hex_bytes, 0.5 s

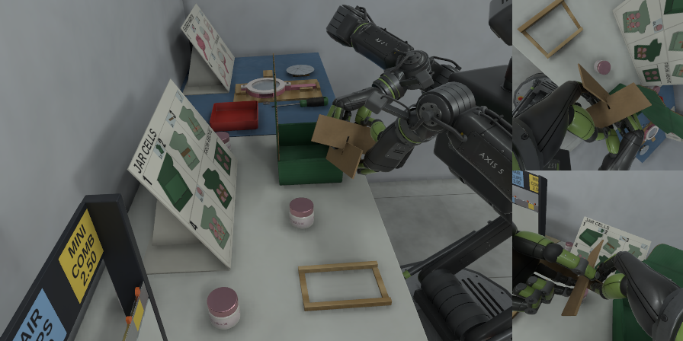R 149 444 747, -36 86 -37, -92 -38 3, 0, tips 15 41 125, 24 55 126, 6 55 125, -10 43 56, -22 42 51. L 184 421 715, -21 25 94, 30 -90 31, 53, tips 15 -10 125, 24 -79 125, 6 -78 125, -10 -40 63, -21 -40 57. Base. Camera 1453, -4 56 83, 100 7 0

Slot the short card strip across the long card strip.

804800803800800800FFF80E8007FB8027F87F18008008008008008008008008008006417F2800800800994800800800800800800800800800800800800800800800800800800
